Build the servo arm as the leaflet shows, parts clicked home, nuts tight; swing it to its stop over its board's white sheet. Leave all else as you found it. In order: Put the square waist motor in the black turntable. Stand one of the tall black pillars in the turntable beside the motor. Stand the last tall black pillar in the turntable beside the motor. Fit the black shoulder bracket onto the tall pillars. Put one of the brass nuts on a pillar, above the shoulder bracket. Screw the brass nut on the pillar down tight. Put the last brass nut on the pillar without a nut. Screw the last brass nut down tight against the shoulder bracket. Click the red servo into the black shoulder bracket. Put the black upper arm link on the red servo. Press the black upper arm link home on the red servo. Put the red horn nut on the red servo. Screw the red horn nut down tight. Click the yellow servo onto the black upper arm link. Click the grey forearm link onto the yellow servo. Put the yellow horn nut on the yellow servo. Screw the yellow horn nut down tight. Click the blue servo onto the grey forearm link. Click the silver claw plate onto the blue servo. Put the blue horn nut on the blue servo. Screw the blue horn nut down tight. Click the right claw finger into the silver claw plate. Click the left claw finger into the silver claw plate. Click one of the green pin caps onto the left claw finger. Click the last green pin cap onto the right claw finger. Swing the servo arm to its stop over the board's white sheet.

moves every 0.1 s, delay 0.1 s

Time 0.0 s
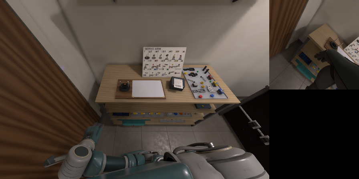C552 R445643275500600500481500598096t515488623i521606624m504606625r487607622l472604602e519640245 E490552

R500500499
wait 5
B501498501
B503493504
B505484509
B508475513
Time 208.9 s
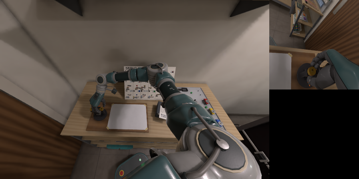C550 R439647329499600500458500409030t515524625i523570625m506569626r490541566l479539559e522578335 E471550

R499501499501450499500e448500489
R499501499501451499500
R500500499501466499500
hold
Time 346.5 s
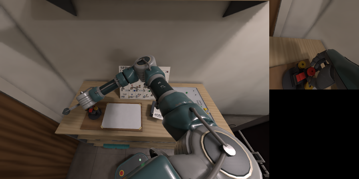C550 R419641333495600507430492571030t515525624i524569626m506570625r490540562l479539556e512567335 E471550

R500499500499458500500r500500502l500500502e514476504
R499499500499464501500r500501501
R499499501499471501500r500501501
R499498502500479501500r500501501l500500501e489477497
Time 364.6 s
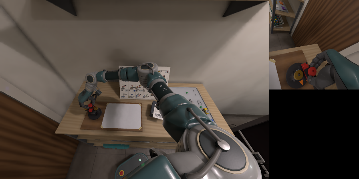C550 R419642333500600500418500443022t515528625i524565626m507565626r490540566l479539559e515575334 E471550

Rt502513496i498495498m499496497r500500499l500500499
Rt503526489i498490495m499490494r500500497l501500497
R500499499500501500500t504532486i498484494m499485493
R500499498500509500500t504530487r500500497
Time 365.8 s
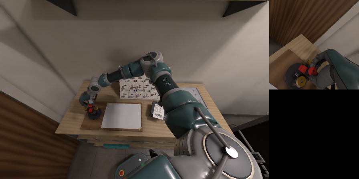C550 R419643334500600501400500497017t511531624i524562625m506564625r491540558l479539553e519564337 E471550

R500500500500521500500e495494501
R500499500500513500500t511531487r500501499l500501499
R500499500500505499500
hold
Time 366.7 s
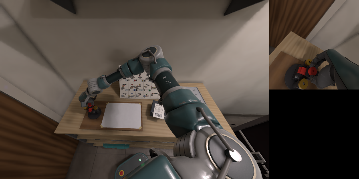C550 R419640334500600500402500518019t509530624i525563626m507565626r490542556l478542551e518558337 E471550

R501498500501484499500t500498499i500501499m499501499
R500498499501482500500t500497499i500501499m499502499
R500498499500483500500t501494500i499504499m500505499r500499501l501500501
R499499498499483500500t503495501i499504500r500498503
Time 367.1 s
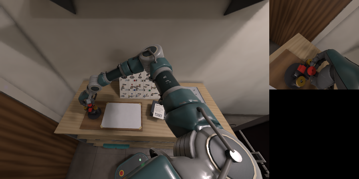C550 R419640334500600501400500497024t509528623i525567625m506567625r490541557l478540552e518557337 E471550

R499500498500481500500t504497501i498503500m501502500r500499506l501499505
R499501498500479500500t504499501
R499501498500478500500i500499500r500500503l500499503
R499501498500476500500t502500500m500499500r500500502l500500502
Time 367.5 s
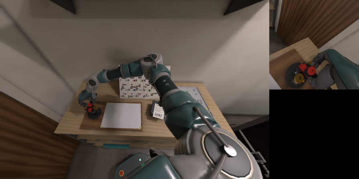C550 R419640334500600501405501468031t513524624i523570625m507570625r490540563l479539556e518566337 E471550

R499501498500476500500t501500500r500500502l500500502e486515495
R500501498500484500500r500500502
Rr500500502l500500502
hold
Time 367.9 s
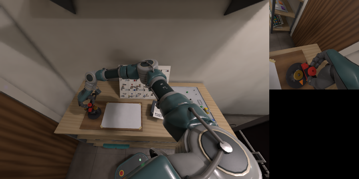C550 R419640333500600500418500443030t515524624i524569625m506569625r490540565l478539558e515572335 E471550

hold
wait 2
Rt500505500i500495500m500495500
Rt500511500i500490500m500490500
Rt500511500i500489500m500489500
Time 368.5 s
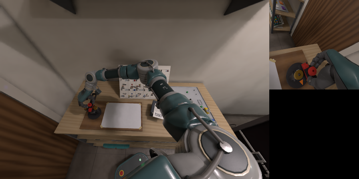C550 R419640333500600500418500443029t515525624i524568625m506569625r490540566l478539559e515572335 E471550

Rt501503499i499500499m500500499
R500500499500500500500t502515494i498496497m499495496r500501498l501500498
Rt503527488i498490495m499490493r500500497
Rt503531487i498486495m499486494l501501497
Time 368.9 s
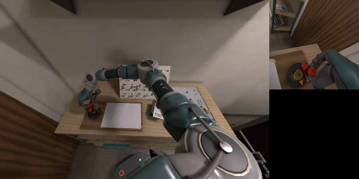C550 R419641333500600500418500443019t515530624i523564625m506565625r490540565l479539558e515572335 E471550

Ri498484495m499485494r500500497
R499498498500505500500m499484494r500500497l500500498
R499499498500515500500l500500498
R499499499500521500500t503530487r500500497l500500498
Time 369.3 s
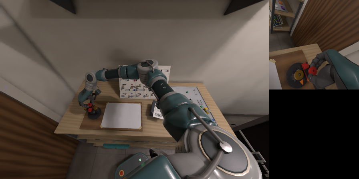C550 R419641333500600500415500448017t514531624i524562625m505564625r490540561l479540556e516571336 E471550

R499499500500522500500
R499499500501522500500t507530487i498488495m500484493r500501497l500501498e503479503
R499499500501522500500
R499499500500522500500
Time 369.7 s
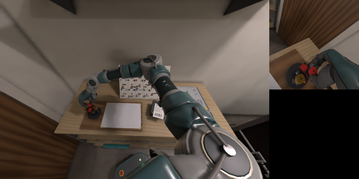C550 R419640333500600500403500475016t510532623i525561624m505564625r490540559l479540554e518565337 E471550

R500499500500521500500t511529488r499501498l500501498e493473499
R500499501501521500500
R500499501501522499500t514529488i496489496m500483492
R500499501501518500500t515529488r500502499
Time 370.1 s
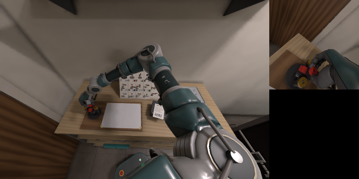C550 R419641333500600500400500505015t507533623i525560624m505565625r490542556l478542551e516555337 E471550

R500499501501510500500
Rt517529488
R500499502
Rt518529488i496488496
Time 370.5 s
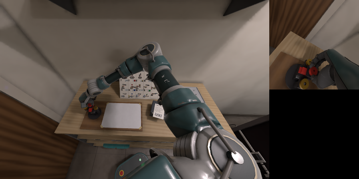C550 R419641333500600500402500521015t507533623i525560624m506565625r490543556l478542551e515555337 E471550

Rt510515495i498494498m500491496
R500498502501500499500t499500500i500499500m500499500
R500498502501495499500t499499500i500501500m500501500
R501497502500487500500t499499500i500502500m500501500
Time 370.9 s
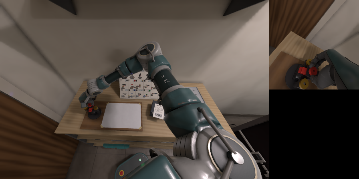C550 R419641333500600500402500519017t507532623i525560624m506566625r490543556l478542551e515554337 E471550

R501497502500483500500t500499500i500502500m500502500
R500497502501483500500t500498499i499502499m500502499
R499499500501484500500t503493501i499504500m500504500r500498504l500499503
R499500499500483500500t505494501i499505500m500502500
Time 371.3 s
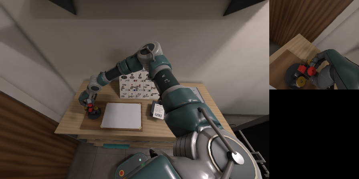C550 R419640334500600500400500495023t507530623i526565625m506569625r490543556l478542551e516554337 E471550

R500501498500481500500t506496501i498506500m500500501r500498507l501498506
R500501498500479500500t505499501i498502501m500499500r500500504l500499503
R499501498500476500500r500500504l500500503
R499501498500473500500i500499500r500500502l500500502e488522496
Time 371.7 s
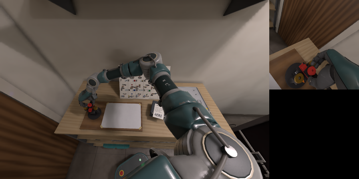C550 R419641334500600500406500466031t513525624i524571625m506570626r490541562l478540556e518565337 E471550

R499501498500478500500t501500500r500500502
R499500498500489500500r500500502
Rl501500501
Rr500499501
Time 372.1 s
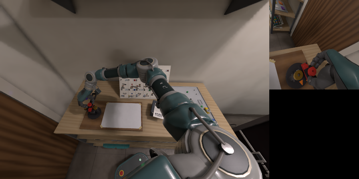C550 R419640333500600500418500443030t514525624i524570625m506570625r490541565l478540558e514570335 E471550

Rr500499501
Rt500505500i500496500m500494500l500499501
Rt500511500i500490500m500489500
Rt500511500i500489500m500488500
Rt500499500i500491500m500498500
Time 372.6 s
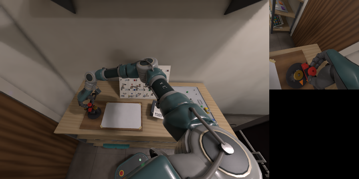C550 R419640333500600500418500443023t515528625i524566625m506565626r490540566l479539559e514570335 E471550

Rt502512496i499497499m500495497r500500499l500500499
Rt503526490i498493496m500490494r500500497l501500497
R501500499t504531487i497491495m499488493
Rt503524491i498491496m499490495r500500497
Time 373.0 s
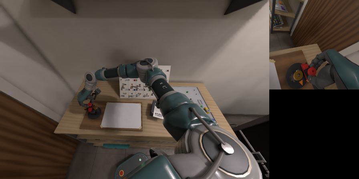C550 R419640333500600500417500444019t514529624i524563626m506563625r490540565l479539559e514570335 E471550

R500499498500505500500t504523492i498488497m499487495r500500497l501501497
R500499498501515500500t504526491i498486496m500485494
R500499498501521500500t505529488i498485495m500484493r500500497
R500499499500523500500t507533486i498484494m499482492r500500497l500500498
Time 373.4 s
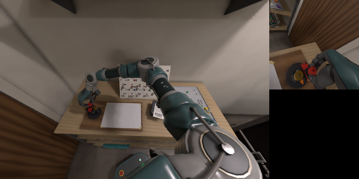C550 R419640333500600500412500452018t512531624i524563625m506563625r490540561l479540555e516568336 E471550

R500499500500523500500t510533486i498486495l500500498e500477502
R500499500501522500500t512533486r500501497l500500498
R501499500500521500500t514533486m500481491l500501498
R500499499500521500500e493477498
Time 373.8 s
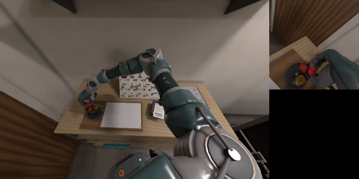C550 R419639334500600501401500483016t509532623i525562625m504563625r491540558l479540553e517558337 E471550

R500499500500521499500
R500500500500522499500t512531487i496486495m501480491r499501499l500501499e494491498
R500500500501518500500
R500499501501510500500t515531486m499479490r499502499
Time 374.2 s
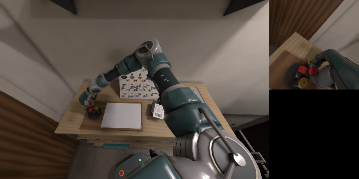C550 R419641333500600500401500514015t509533623i525560625m506565626r490541557l479541551e514551336 E471550

hold
Rt517531486m498478489
hold
Rt510516495i497493498m500489496
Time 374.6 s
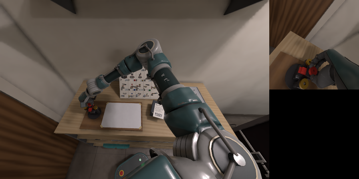C550 R419640333500600501402500521014t508533623i525560625m505565626r490542556l478542551e514552336 E471550

Rt499500500i500499500m498499500
Rt499499500i500501500m498501500
Rt500499500m499501500
Rt501498500i499502500m499501500
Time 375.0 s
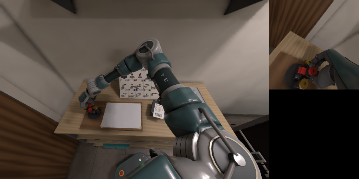C550 R419640333500600501402500522018t507531623i526561625m506566626r490543556l478542551e514552336 E471550

Rt501498500i499502500m499502500
Rt503491500i500508499m500507499r500499504l500499503
Rt505493500i499508499m501504499
Ri498508499r500497504l501498506
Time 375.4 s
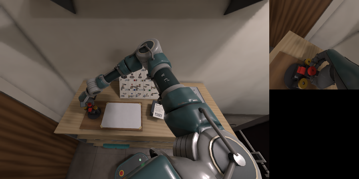C550 R419640334500600501403500522028t509526624i526568625m505571626r490542558l478541552e515552336 E471550

Rt504498501i497502501r500499505l500499504
R500496498i498499501r500499505l500500503
R500489498t502500501l500500502
R500482498
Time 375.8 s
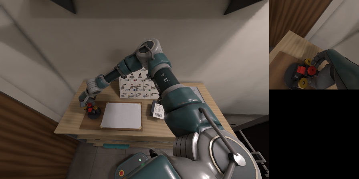C550 R419639334500600501403500522035t514522624i524572625m506571625r490540563l478540557e515551336 E471550

R500479498r500500502l501500502
R499483498
R499492498l500500501
Rl500499501
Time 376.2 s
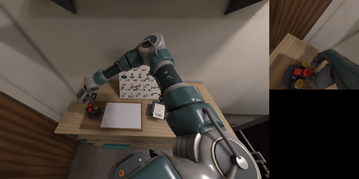C550 R419632334500600501403500522034t515523625i523571625m506571625r490540566l479540559e516546336 E471550

hold
hold
B498497500
B494490500
B489480500
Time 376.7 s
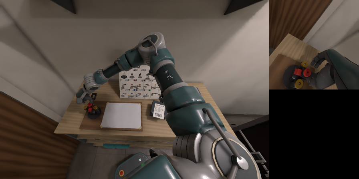C550 R419631334500600501403500522034t515523625i523571625m506571625r490540566l478539560e517546336 E471550

R503498499 B483470500
B477461500
B474454500
B472451500
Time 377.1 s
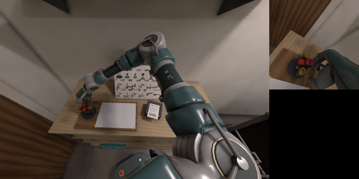C550 R420631334501600501403500522034t515523625i523571625m506571625r490540566l478539560e518546336 E471550

B472450500
B472452500
B474456501
B478462501
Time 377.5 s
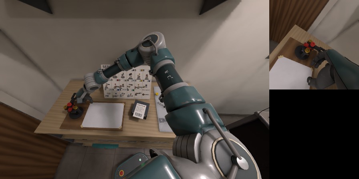C550 R419631334500600501403500522034t515523625i523571625m506571625r490540566l478539560e516546336 E471550

B483469500
B488478500
B493488500
hold
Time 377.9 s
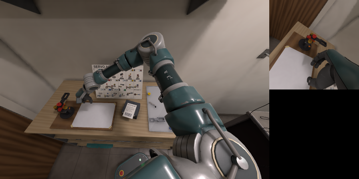C550 R418631334500600501403500522034t515523625i523571625m506571625r490540566l478539560e514546336 E471550

hold
hold
hold
hold
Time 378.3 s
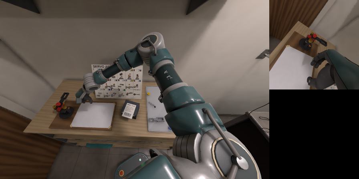C550 R419631334500600501403500522034t515523625i523571625m506571625r490540566l478539560e516546336 E471550

hold
hold
hold
R515501499500496500500t500497500i500502500m501502500
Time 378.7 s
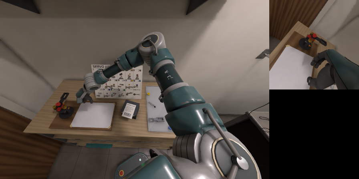C550 R419631334500600501403500522034t515523625i523571625m506571625r490540566l478539560e516546336 E471550

R531501499500491500500t500492500i500508500m500508500
R544501499500487501500t500490500i500510500m500510500
R549503499500485501500e548503503
R552504499500484500500e553512501
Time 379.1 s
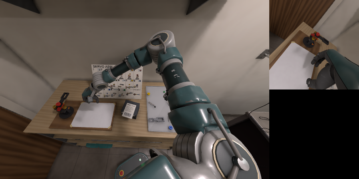C550 R434632334499600501400499508049t515515625i523579626m506579626r490540566l478539560e533546338 E471550

R552504499500484499500
R552503499500484500500
R552503498499484500500
R553504498499484500500
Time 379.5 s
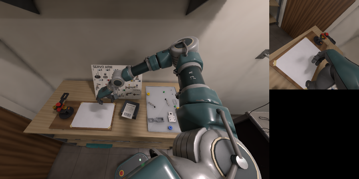C550 R454634335499600502401499486054t515513625i523581625m506581626r490540566l478539560e551551336 E471550

R553504499500483500500
R552504499500483499500
R552504499499484499500e537508481
R552504499499484500500e533505480
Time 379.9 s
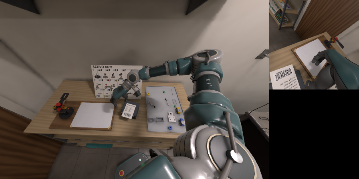C550 R477636335498600501407499462054t515513625i523581625m506582626r490540566l478539560e572558329 E471550

R553505500499483500500
R553505500499483499500
R553505500499484499500
R553505500499484499500
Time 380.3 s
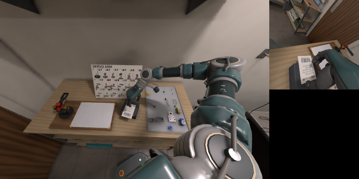C550 R500637335497600500419498441054t515513625i523581625m506582626r490540566l478539560e586560320 E471550

R553505500500484499500
R553506500500484499500
R554506500499484499500
R554506500499484499500
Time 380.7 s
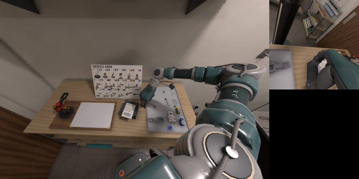C550 R523640335497600500436498423054t515513625i523581625m506582626r490540566l478539560e595561311 E471550

R553507500499483499500
R553507500499483499500
R553508501500484498500
R553509501500484498500
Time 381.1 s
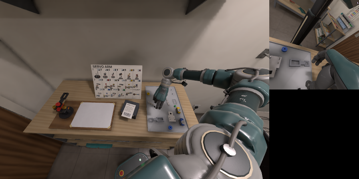C550 R546643336497600498456497410054t515513625i523581625m506582626r490540566l478539560e600561305 E471550

R553509500499484499500
R552510500499484499500
R551512500500485498500
R545514500500486498500
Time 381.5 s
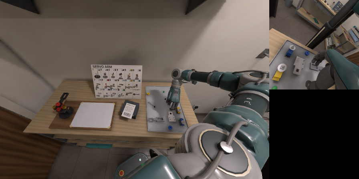C550 R569647336497600497479496402054t515513625i523581625m506582626r490540566l478539560e603561301 E471550

R538515500500488499500
R525518500500492499500
R513518499500496498500
R505511499
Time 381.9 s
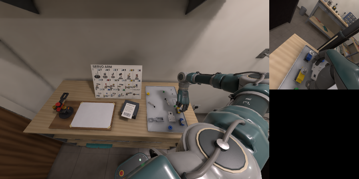C550 R585654337499600496495496400054t515513625i523581625m506582626r490540566l478539560e603561301 E471550

hold
hold
hold
hold
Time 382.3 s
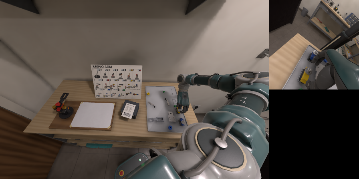C550 R587657337500600496497496400054t515513625i523581625m506582626r490540566l478539560e602562302 E471550

hold
R498500499
hold
R499499499
hold
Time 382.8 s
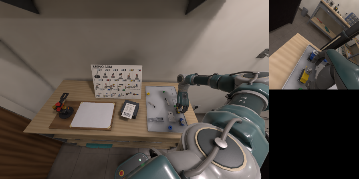C550 R586657337500600496497496400054t515513625i523581625m506582626r490540566l478539560e602562303 E471550

hold
R500507498
R501515498500500501500
R501517499
R500514499
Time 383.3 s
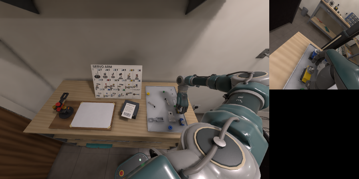C550 R587661337499600496497496400054t515513625i523581625m506582626r490540566l478539560e601563304 E471550

R499508498
R500502498
hold
hold
hold
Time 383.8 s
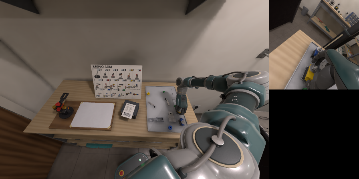C550 R587665337499600496497496400054t515513625i523581625m506582626r490540566l478539560e599564306 E471550

hold
R499500499t500507500i500494500m500494500
R499501499t500512500i500489500m500489500
Rt500513500i500488500m500488500
R500501498t500502500i500499500m500499500
R500501498t501508498i500498499m500498498r500500498l501500499
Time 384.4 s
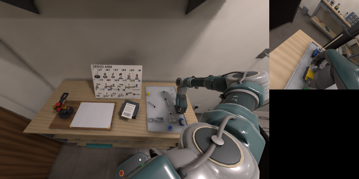C550 R587665337499600496497496400038t515520625i524573626m506573626r490540566l478539560e599565306 E471550

Rt502515496i499495498m500496497r500500497l501500497
R500501499t502517496i499492498m500493497
Rt502517496i499491498m500492498r500500497l501500497
Rr500500497l501501497
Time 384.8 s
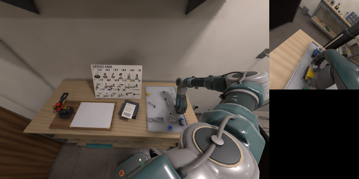C550 R587665337499600496497496400037t515522624i524574625m506573625r490540564l479539557e599565306 E471550

hold
Rr500500497l500500498
R500499498i499491499r500501497l500500498
R500495498
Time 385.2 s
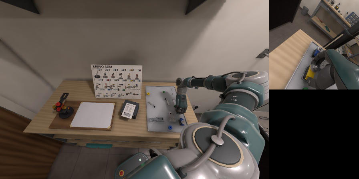C550 R587665337499600496497496400036t515522624i524573625m506573625r490540561l479540554e599565306 E471550

R499491498
R499485498r500501498l500501498
R497481499500501500500
R488477501500507500500
